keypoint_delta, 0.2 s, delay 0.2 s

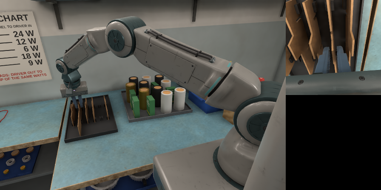R -328 414 725, -5 98 20, -96 0 -29, 13. Base. Camera 486, -1 45 89, 100 3 0

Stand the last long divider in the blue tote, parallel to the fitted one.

R501501499499500501499500501 B500500500
